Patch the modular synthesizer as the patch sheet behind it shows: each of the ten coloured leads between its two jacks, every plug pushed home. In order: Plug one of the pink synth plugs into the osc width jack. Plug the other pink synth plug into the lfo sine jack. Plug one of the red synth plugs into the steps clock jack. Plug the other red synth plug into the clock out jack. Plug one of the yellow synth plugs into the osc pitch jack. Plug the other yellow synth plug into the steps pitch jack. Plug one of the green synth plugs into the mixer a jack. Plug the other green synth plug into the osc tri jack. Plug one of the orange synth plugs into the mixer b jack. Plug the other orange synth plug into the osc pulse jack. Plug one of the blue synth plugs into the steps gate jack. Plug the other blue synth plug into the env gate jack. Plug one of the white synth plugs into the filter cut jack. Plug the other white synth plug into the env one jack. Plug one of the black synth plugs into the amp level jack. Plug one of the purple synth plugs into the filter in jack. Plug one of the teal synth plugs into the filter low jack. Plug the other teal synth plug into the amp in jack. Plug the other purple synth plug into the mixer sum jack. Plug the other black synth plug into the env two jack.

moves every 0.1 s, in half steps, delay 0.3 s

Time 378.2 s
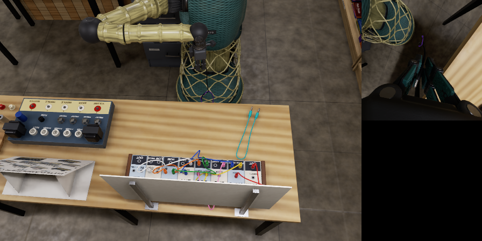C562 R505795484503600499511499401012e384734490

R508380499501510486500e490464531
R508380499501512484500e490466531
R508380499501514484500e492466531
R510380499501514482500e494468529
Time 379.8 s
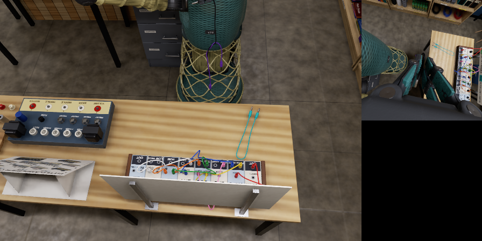C562 R511691484543590490478500402012e385700513

R504450498500502496500
R502476498500502498500
R500492500
hold
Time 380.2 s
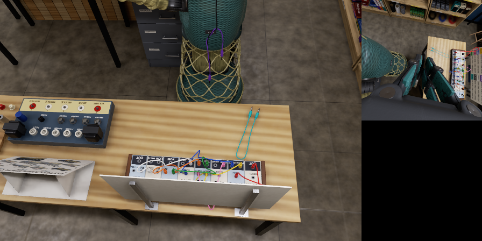C562 R512670484546588488475499403012e391692515

hold
hold
hold
hold
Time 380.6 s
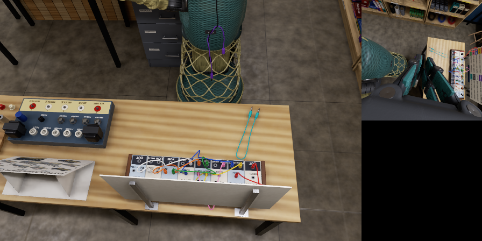C562 R512669484546588488475500403012e392690516

hold
hold
hold
hold
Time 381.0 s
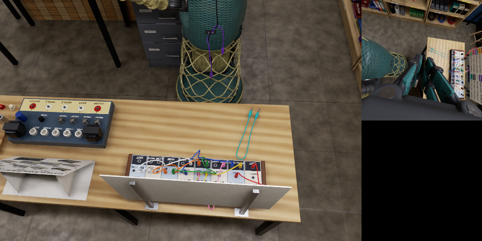C562 R511669484546588488475500403012e392690516

hold
hold
hold
hold
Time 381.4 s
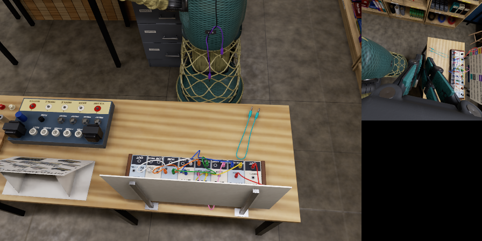C562 R511669484546588488475500403012e392690516

hold
hold
hold
hold
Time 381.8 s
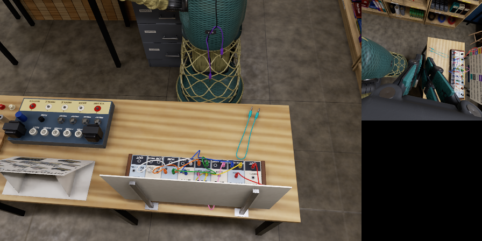C562 R511669484546588488475500403012e392690516

hold
hold
hold
hold
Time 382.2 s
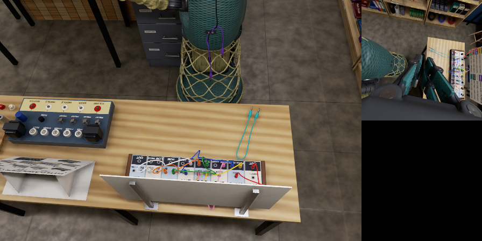C562 R511669484546588488475500403012e392690516

R500492500
R502480498
R503458492500504498500
R507442485500508498500
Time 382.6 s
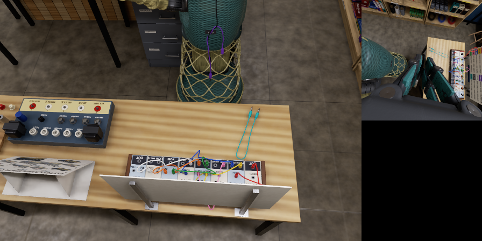C562 R511669484546588488475500403012e392690516

R508440475500512498500
R509452465498516496500
R511472455498520496500
R510488447498522496500e518492495
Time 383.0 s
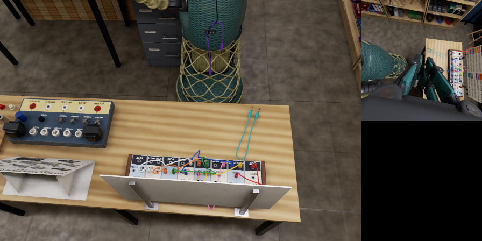C562 R512659482546588486471500404012e396686516

R513496437496526494500
R517500427496532494500
R516500423495534492500
R518500416493536492500
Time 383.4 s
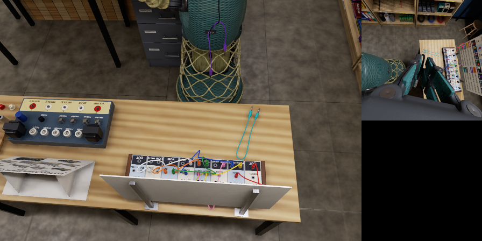C562 R514654471546586479457501410012e402682516

R520498410494540494500
R519498408494540494500
R520498412492538495500
R516500419492538495500
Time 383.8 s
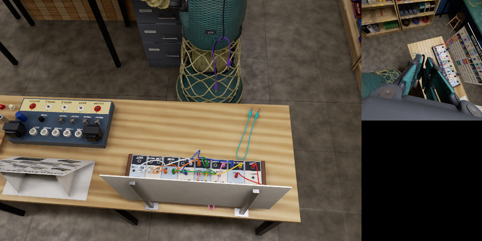C562 R517654453542583465435501424012e406680515

R515498427492534495500
R515498435492530497500
R514500443494526498500
R510504451494522498500
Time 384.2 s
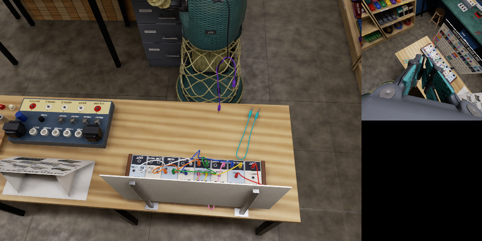C562 R521654434533580451417501445012e415675514

R507522459494518498500e511502489
R506546468496514498500
R504578474496510498500
R505600482498508500500
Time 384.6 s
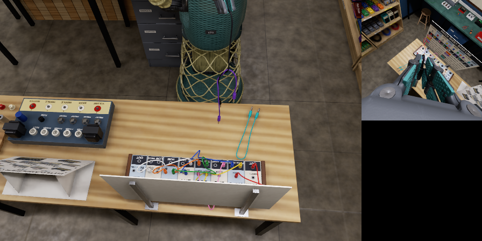C562 R524655422525578442408500461012e423672513

R501602490500506500500
R502588496
R502558498
R502528500500500500500
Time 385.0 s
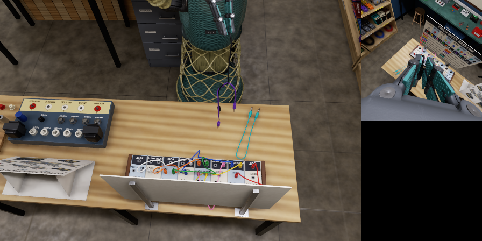C562 R524672417520576439405500468012e419676510

R502510502
hold
hold
hold
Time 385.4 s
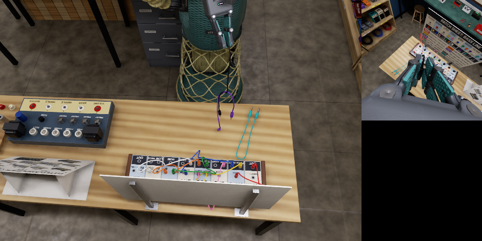C562 R525684417520576439405500469012e415679509

hold
hold
hold
hold
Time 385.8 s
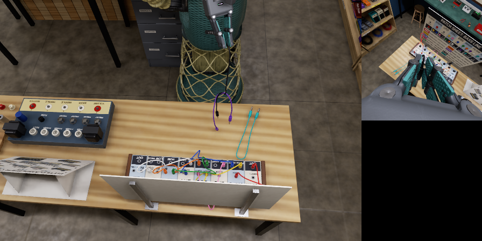C562 R525684417520577439405500469012e415679509

hold
hold
hold
hold
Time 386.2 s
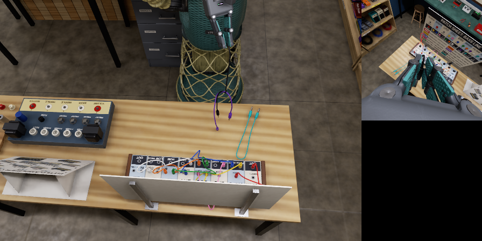C562 R525684417520577439405500469012e415679509

hold
hold
hold
hold
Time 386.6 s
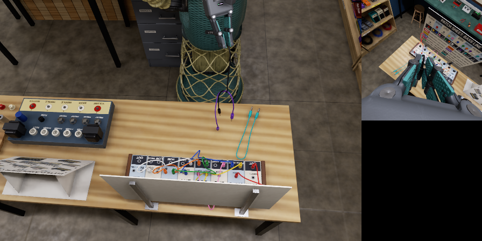C562 R525684417520577439405500469012e415679509

hold
hold
hold
hold
